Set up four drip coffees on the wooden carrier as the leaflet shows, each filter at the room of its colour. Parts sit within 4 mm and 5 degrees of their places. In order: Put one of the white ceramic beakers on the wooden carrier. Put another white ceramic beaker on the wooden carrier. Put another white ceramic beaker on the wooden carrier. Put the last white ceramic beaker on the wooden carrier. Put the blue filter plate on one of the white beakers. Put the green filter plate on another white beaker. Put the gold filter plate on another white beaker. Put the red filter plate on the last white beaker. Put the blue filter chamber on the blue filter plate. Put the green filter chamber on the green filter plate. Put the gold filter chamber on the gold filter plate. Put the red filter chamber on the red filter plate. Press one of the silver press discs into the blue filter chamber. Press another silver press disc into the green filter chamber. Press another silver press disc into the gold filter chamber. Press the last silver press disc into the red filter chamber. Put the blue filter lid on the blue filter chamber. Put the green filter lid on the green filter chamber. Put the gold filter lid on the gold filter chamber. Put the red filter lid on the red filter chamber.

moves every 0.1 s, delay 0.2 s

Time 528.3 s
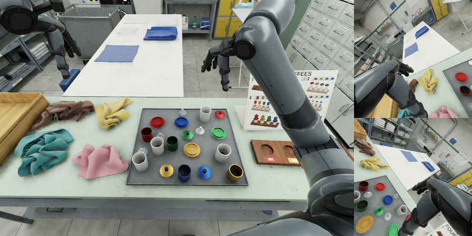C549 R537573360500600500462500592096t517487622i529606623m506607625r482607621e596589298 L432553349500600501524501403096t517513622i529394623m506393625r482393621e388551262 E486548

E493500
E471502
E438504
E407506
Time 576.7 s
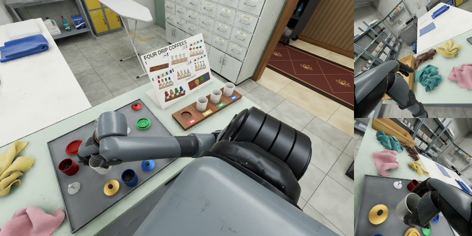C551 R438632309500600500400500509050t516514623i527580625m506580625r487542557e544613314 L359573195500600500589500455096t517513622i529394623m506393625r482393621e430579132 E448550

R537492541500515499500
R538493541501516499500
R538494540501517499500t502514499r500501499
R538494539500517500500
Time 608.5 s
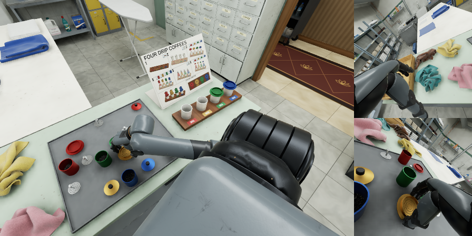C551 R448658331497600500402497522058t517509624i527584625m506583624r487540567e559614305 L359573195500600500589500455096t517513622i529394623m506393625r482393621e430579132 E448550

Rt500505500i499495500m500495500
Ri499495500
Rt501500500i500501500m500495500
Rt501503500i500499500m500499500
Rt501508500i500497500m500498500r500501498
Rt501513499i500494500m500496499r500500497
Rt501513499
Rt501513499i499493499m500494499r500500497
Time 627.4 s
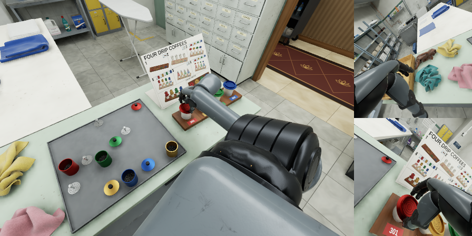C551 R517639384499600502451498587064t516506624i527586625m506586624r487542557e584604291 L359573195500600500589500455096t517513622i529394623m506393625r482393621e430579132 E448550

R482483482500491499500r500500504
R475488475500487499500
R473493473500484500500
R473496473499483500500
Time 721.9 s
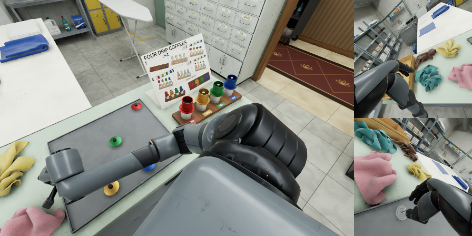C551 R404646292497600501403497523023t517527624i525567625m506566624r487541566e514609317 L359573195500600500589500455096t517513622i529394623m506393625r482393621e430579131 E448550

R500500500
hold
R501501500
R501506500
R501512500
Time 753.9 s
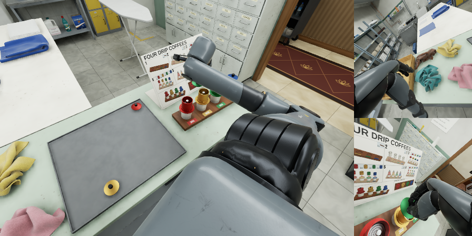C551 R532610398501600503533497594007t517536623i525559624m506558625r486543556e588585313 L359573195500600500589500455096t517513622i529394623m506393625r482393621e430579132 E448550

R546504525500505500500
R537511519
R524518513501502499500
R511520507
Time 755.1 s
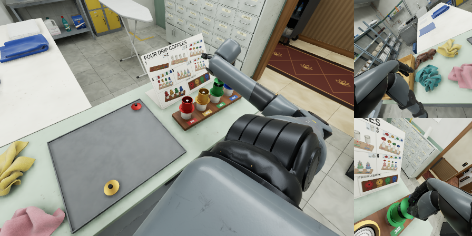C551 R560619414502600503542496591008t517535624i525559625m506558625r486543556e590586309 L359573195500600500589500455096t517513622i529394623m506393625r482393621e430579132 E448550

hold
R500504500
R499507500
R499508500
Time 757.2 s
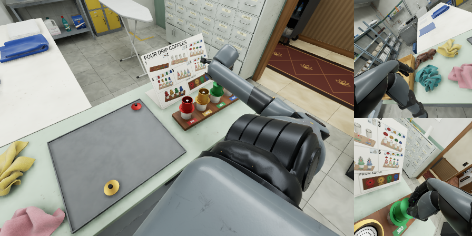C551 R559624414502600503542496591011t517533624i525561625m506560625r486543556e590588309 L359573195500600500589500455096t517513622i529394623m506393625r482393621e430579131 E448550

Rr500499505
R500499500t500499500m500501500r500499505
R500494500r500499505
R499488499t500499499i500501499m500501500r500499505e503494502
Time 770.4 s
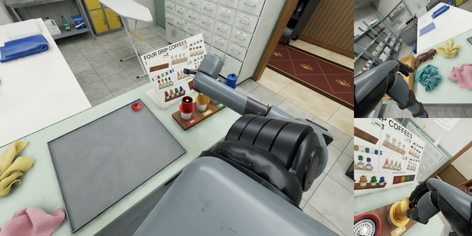C551 R538624398501600503528497596022t516528623i525566624m506566624r487540564e591590305 L359573195500600500589500455096t517513622i529394623m506393625r482393621e430579132 E448550

R494475497m500502500r500500501
R483474493500497500500e498492511
R470477488500495500500
R459484485500492500500
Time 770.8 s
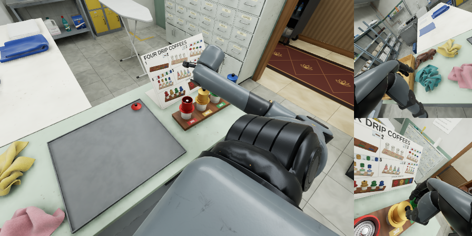C551 R536615397500600504527496596027t516525623i525569624m506568624r487540566e591588306 L359573195500600500589500455096t517513622i529394623m506393625r482393621e430579132 E448550

R453492482500490500500
R451498482500488500500e489496518
R451502483499487500500
R450506486499486500500
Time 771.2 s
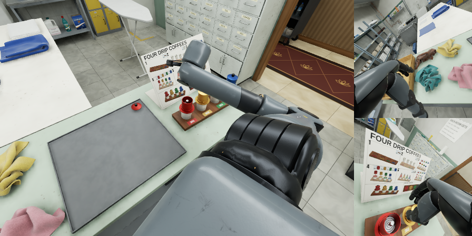C551 R518610390500600504514496599027t516525623i526569624m506568624r487540567e588587313 L359573195500600500589500455096t517513622i529394623m506393625r482393621e430579132 E448550

R449508490500485501500
R448511496500484501500
R449514502500485501500
R450516508500485501500
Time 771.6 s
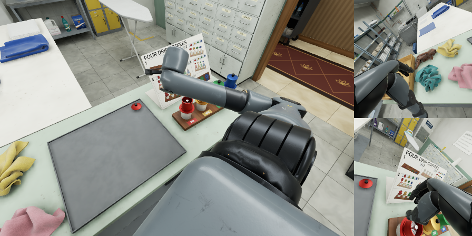C551 R496612385500600504493496600027t516525623i526569624m506568624r487540567e581585322 L359573195500600500589500455096t517513622i529394623m506393625r482393621e430579132 E448550

R451518513500485501500
R453520517500486501500
R455522519500488501500
R457525520500489501500
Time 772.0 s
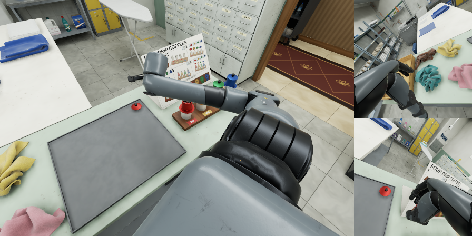C551 R474620389500600503471497596027t516525623i526569624m506568624r487540567e568587331 L359573195500600500589500455096t517513622i529394623m506393625r482393621e430579132 E448550

R459527520501490501500
R462532518501492501500
R466536515500493501500
R476535511
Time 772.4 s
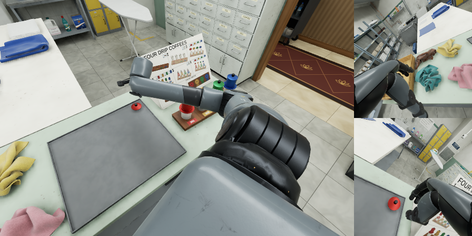C551 R456631398499600503456497590027t516525623i526569624m506568624r487540567e551590336 L359573195500600500589500455096t517513622i529394623m506393625r482393621e430579131 E448550

R487531506501498501500
R495522502
R500514500
R501507500
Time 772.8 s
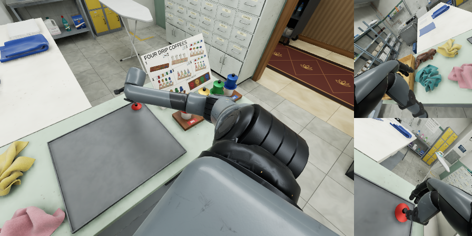C551 R447645402499600503451497587027t516525623i526569624m506568624r487540567e540594335 L359573195500600500589500455096t517513622i529394623m506393625r482393621e430579131 E448550

hold
hold
R502502502
R504503503e503497502
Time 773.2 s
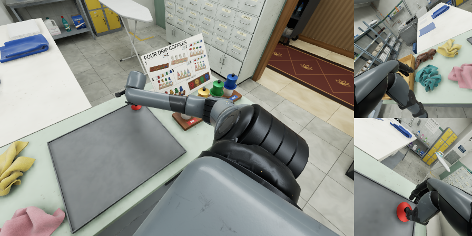C551 R447647402499600503451497587027t516525623i526569624m506568624r487540567e538595335 L359573195500600500589500455096t517513622i529394623m506393625r482393621e430579132 E448550

R503507502
R501511501
R500514500
R500514500t501503500i500498500m500498500
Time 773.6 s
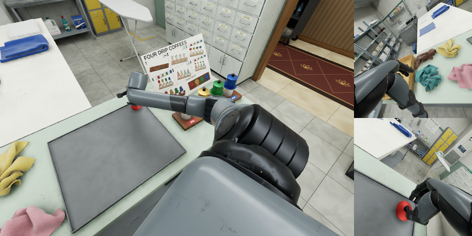C551 R448650403499600503451497587027t516525623i526569624m506568624r487540567e539595335 L359573195500600500589500455096t517513622i529394623m506393625r482393621e430579132 E448550

R500512500t501502500i500499500m500499500
R500509500t501506499i500498499m500497499r500500499
R500506500t500499500i500500501m500501500r500500501
R500504500t500503500i500499500m500498500r500500499
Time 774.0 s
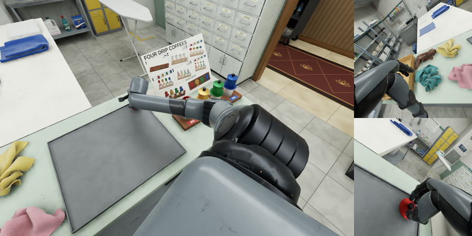C551 R448655403499600503452497587024t517527623i525568624m506567624r487540567e538597334 L359573195500600500589500455096t517513622i529394623m506393625r482393621e430579132 E448550

Rt500506499i500497500m500497500r500500497
Rt500499501i500499500m500500501r500500501
R500501500t500502500i500497500m500499500r500500501
Rt500505499i500495499m500497499r500500498
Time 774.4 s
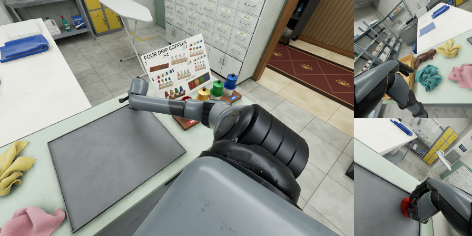C551 R448656403498600503451496587017t517531623i525566624m506565624r487540565e537597333 L359573195500600500589500455096t517513622i529394623m506393625r482393621e430579132 E448550

Rt501510497i499493498m500495498r500500497
Rr500500497
Rt501507498m500497499r500500497
Rt500501500i500498500m500499500
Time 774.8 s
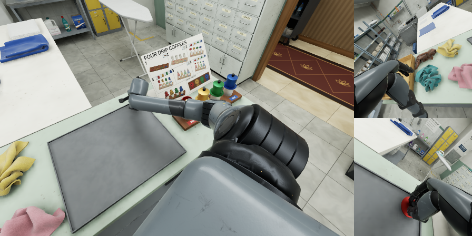C551 R448656403498600503452497587010t517536622i525561624m506562623r487540564e537597333 L359573195500600500589500455096t517513622i529394623m506393625r482393621e430579132 E448550

Rr500500497
R500500500t500501500r500500497
R500497500t500502500i500497500m500498500
R500492500r500501498
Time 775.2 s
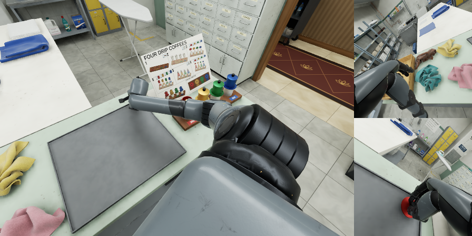C551 R448656403498600503452496587009t517536622i525561624m506562623r487540560e537597333 L359573195500600500589500455096t517513622i529394623m506393625r482393621e430579132 E448550

R501483500t500504499r500501498
R503476499i500497499m500497499
R507468497t500505499r500501499
R512461494
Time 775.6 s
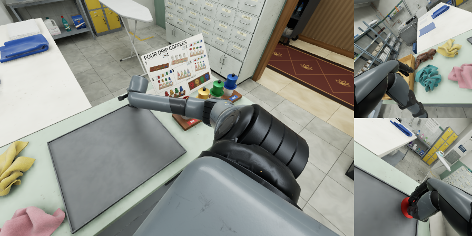C551 R448651403498600503452496587009t517535622i525560624m506561624r487541557e538596334 L359573195500600500589500455096t517513622i529394623m506393625r482393621e430579131 E448550

R520458489500501500500t501505499r500501499e529485505
R528459485500502500500t501506498i500497499m500497499
R535463481499502500500t501508498i500496499m500496499
R539467479499502500500
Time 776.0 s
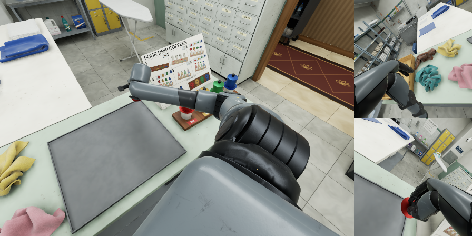C551 R455635399498600504452496588008t517536623i525560624m506561624r486542556e547592336 L359573195500600500589500455096t517513622i529394623m506393625r482393621e430579131 E448550

R542471479499503500500t501508498i500495499
R544475480499504500500m500495498
R547479483500504499500t501509497i500494498
R550483486500504499500
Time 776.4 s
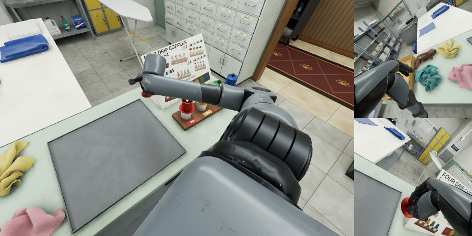C551 R472621390497600504456496590008t517536623i525560624m506561624r486542556e566585333 L359573195500600500589500455096t517513622i529394623m506393625r482393621e430579131 E448550

R553487490499504499500
R555491494499504499500
R556495497500503499500
R554498499500503499500e528499462
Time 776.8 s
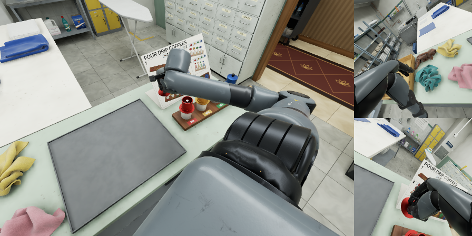C551 R493614384498600503461496592007t517536623i525559624m506560624r486542556e584580322 L359573195500600500589500455096t517513622i529394623m506393625r482393621e430579132 E448550

R546503499499503499500e521498468
R534507499
R519512500
R506515501
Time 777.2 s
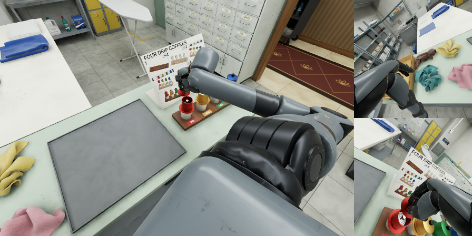C551 R514614383498600503465497593007t517536623i525559624m506560624r486542556e596580307 L359573195500600500589500455096t517513622i529394623m506393625r482393621e430579132 E448550

R500512501t501507498i500496499
R499508500t501505499m500496499
hold
R501501499t501506498
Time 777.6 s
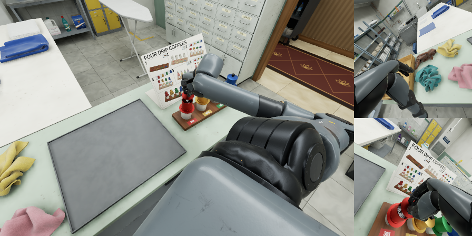C551 R517619383499600503465497593008t517536623i525560624m506560624r486542556e597581302 L359573195500600500589500455096t517513622i529394623m506393625r482393621e430579131 E448550

Ri500497499m500497499
R500500500
hold
hold
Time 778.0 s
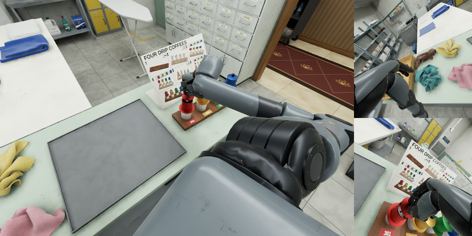C551 R517620383499600503465497593008t517535623i525559624m506560624r486542556e597581302 L359573195500600500589500455096t517513622i529394623m506393625r482393621e430579132 E448550

R499504499
R499507499
R499507499
R499506500501501500500
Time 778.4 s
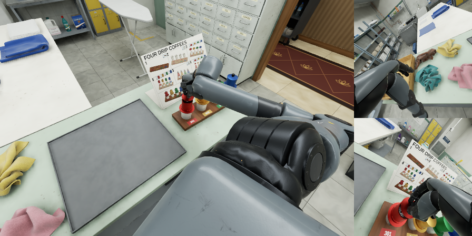C551 R517621383499600503465497593008t517536623i525559624m506560624r486542556e597581302 L359573195500600500589500455096t517513622i529394623m506393625r482393621e430579132 E448550

R500506500
R500505500500500500500
R500504500
hold
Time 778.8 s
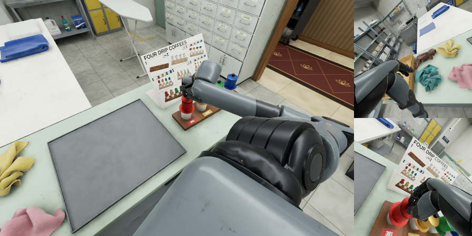C551 R517624383499600503465496594008t517536623i525559624m506560624r486542556e597583301 L359573195500600500589500455096t517513622i529394623m506393625r482393621e430579131 E448550

R500503500
hold
hold
hold
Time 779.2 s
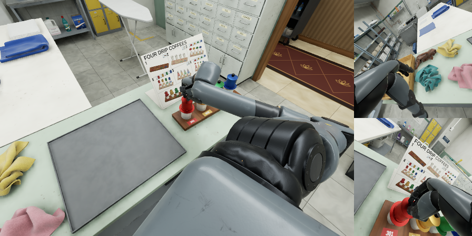C551 R517625383499600503465497594008t517535623i525559624m506560624r486542556e597583301 L359573195500600500589500455096t517513622i529394623m506393625r482393621e430579131 E448550

Rt501505499
Rt500502500i500499500m500499500
R500499500t500499500i500501500m500501500
Rt500499500i500501500m500502500
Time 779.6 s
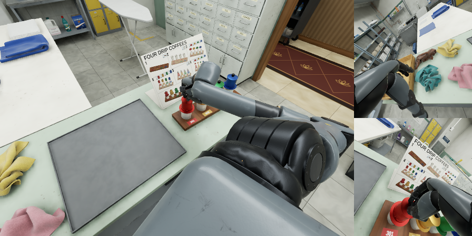C551 R517625383499600503465496594008t517535623i525559624m506560624r486542556e597583301 L359573195500600500589500455096t517513622i529394623m506393625r482393621e430579132 E448550

Rt500498500i500502500m500502500
Rt500498500i500503500m500503500
Rt500496500i500504500m500504500
Rt500496500i500504500r500499504
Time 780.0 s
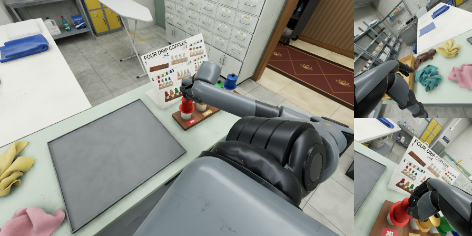C551 R517624383499600503465497594012t517533623i525561624m506562625r486542556e597583301 L359573195500600500589500455096t517513622i529394623m506393625r482393621e430579131 E448550

Rt500496500r500498506
R500499500r500497507
R500495500i500501500r500499506
R501491500r500500504
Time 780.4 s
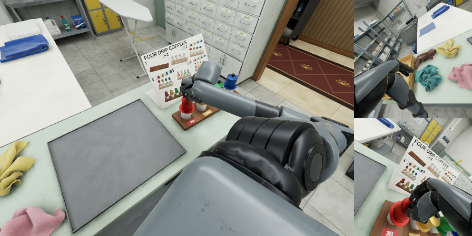C551 R517624383499600503465497594021t517529623i525565624m506566625r487541561e597583301 L359573195500600500589500455096t517513622i529394623m506393625r482393621e430579132 E448550

R501493500r500501503e495512496
Re486530491
Rr500500501e480538488
Re476537488
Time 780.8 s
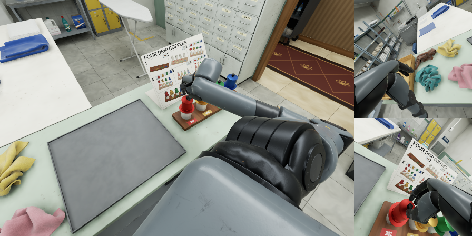C551 R517622383499600503465496594022t517528623i525566624m506566625r487540566e596585301 L359573195500600500589500455096t517513622i529394623m506393625r482393621e430579132 E448550

R500500499e473535489
Re470533489
Rt500497500i500502500m500502500e469530490
R502492498t500492500i501508500m500508500e479517496
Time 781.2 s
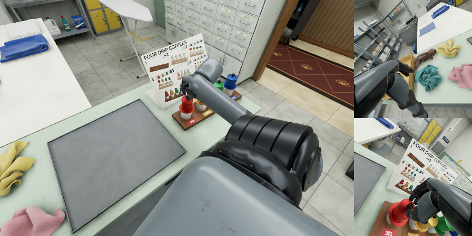C551 R517621383499600504465496594022t517528623i525566624m506566625r487540567e586601295 L359573195500600500589500455096t517513622i529394623m506393625r482393621e430578131 E448550

R505481496t500487500i501513500m500513500e494504503
R512472492499500500500t500483500i502516500m500517500e504496504
R519468486t500482500i502517500m500518500
R525466481498500499500t500484500i501515500m500516500
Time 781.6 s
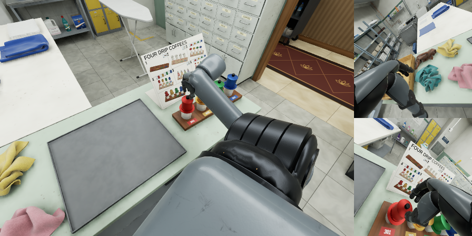C551 R519616382499600504465496594041t517519623i526576625m506576625r487540567e578608293 L359573195500600500589500455096t517513622i529394623m506393625r482393621e430578131 E448550

R529467479t500489500i501510500m500510500
R524476483
R516487488499500499500t500498500e497503495
R512492493e472520500
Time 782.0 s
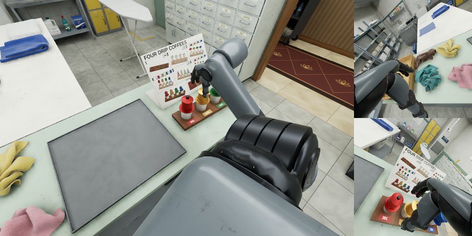C551 R529602374499600502465498594077t517500623i528593625m506594625r487540567e581606291 L359573195500600500589500455096t517513622i529394623m506393625r482393621e430578132 E448550

R511494494e430539509
R507500493498500500500e423536510
R503505493e448519505
R503504496e477506501
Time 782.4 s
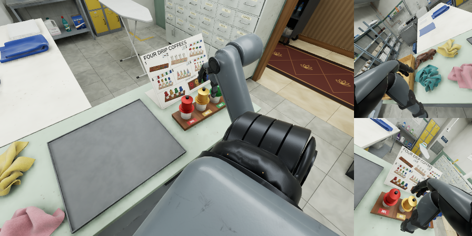C551 R535598370499600502465498594078t517499623i528594625m506594625r487540567e567615291 L359573195500600500589500455096t517513622i529394623m506393625r482393621e430579132 E448550

hold
hold
hold
hold
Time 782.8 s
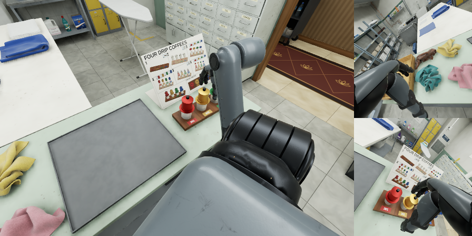C551 R536599369499600501465499594078t517499623i528594625m506594625r487540567e553620292 L359573195500600500589500455096t517513622i529394623m506393625r482393621e430579132 E448550

hold
hold
hold
hold
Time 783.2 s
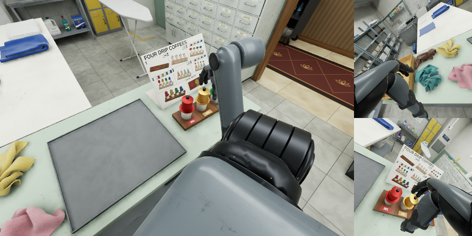C551 R536599369500600500465500594078t517499623i528594625m506594625r487540567e554620291 L359573195500600500589500455096t517513622i529394623m506393625r482393621e430579131 E448550

hold
hold
hold
hold
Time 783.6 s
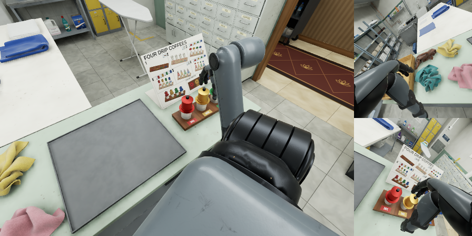C551 R536599369500600500465500594078t517499623i528594625m506594625r487540567e554620291 L359573195500600500589500455096t517513622i529394623m506393625r482393621e430579131 E448550

hold
hold
hold
hold
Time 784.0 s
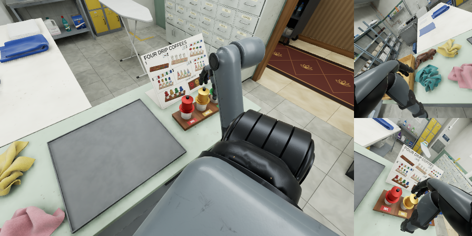C551 R536599369500600500465500594078t517499623i528594625m506594625r487540567e554620292 L359573195500600500589500455096t517513622i529394623m506393625r482393621e430579132 E448550

hold
hold
hold
hold
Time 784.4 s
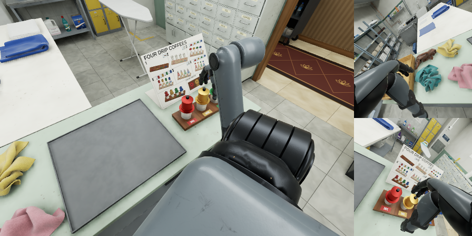C551 R536599369500600500465500594078t517499623i528594625m506594625r487540567e554620292 L359573195500600500589500455096t517513622i529394623m506393625r482393621e430579132 E448550

done
